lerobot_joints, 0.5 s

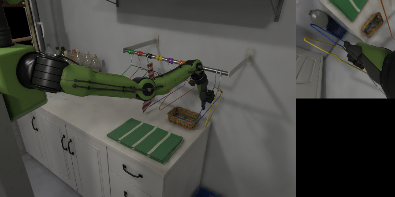R joints 59 38 40 -74 -102, 593 -657 1226, 1 -91 -41, 44 38 -82, 0, tips 54 100 78, 23 46 56, 5 45 53, -12 44 52. Torso joints 929. Base. Camera -416 -718 1733, 82 35 -46, 40 -92 2
{"j1.pos": 59.3, "j2.pos": 37.6, "j3.pos": 39.5, "j4.pos": -74.1, "j5.pos": -102.1, "grip.pos": 0, "thumb_x.pos": 54.2, "thumb_y.pos": 99.9, "thumb_z.pos": 77.8, "index_x.pos": 22.8, "index_y.pos": 46.5, "index_z.pos": 56.0, "middle_x.pos": 5.0, "middle_y.pos": 44.8, "middle_z.pos": 53.2, "ring_x.pos": -12.3, "ring_y.pos": 43.6, "ring_z.pos": 52.1, "t1.pos": 928.5, "forward.pos": 0.0, "left.pos": 0.0, "turn_left.pos": 0.0}

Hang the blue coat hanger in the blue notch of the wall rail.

{"j1.pos": 60.0, "j2.pos": 37.4, "j3.pos": 38.3, "j4.pos": -73.9, "j5.pos": -102.4, "grip.pos": 0, "thumb_x.pos": 54.8, "thumb_y.pos": 100.1, "thumb_z.pos": 77.7, "index_x.pos": 23.1, "index_y.pos": 48.7, "index_z.pos": 55.4, "middle_x.pos": 5.0, "middle_y.pos": 47.3, "middle_z.pos": 51.9, "ring_x.pos": -12.1, "ring_y.pos": 44.1, "ring_z.pos": 47.6, "t1.pos": 928.5, "forward.pos": 0.0, "left.pos": 0.0, "turn_left.pos": 0.0}
